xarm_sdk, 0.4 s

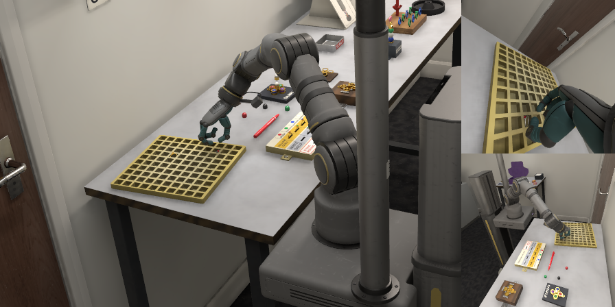R 513 -221 884, 3 3 -100, 64 77 4, 6, tips 15 26 91, 15 53 92, 5 36 62. Base. Camera -466 1201 1844, 48 -72 -50, -86 -49 -11
arm.set_servo_cartesian([513.3, -221.1, 884.0, 177.5, 0.0, 140.1])
arm.set_gripper_position(58)
arm.move_thumb(14.5, 26.3, 90.5)
arm.move_index(15.2, 52.5, 92.0)
arm.move_middle(5.2, 36.4, 62.5)
base.move(0.0, 0.0, 0.0)

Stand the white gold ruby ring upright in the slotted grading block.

arm.set_servo_cartesian([506.9, -216.3, 866.9, 177.5, 0.0, 140.1])
arm.move_thumb(14.6, 25.9, 90.9)
arm.move_index(15.0, 53.0, 92.2)
arm.move_middle(5.2, 36.4, 62.7)
